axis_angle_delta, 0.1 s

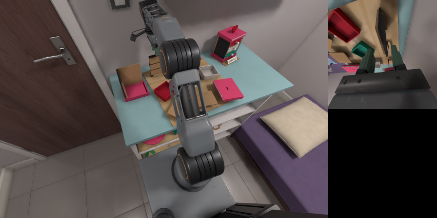R 633 -68 985, 0 -14 -99, 100 1 0, 40. Base. Camera 6 140 1415, 51 -20 -83, -37 -93 0

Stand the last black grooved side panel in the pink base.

position: 0.3 -0.6 0.0; rotation: -0.14 -0.13 0.98 2.1
base: 0.0 0.0 0.0
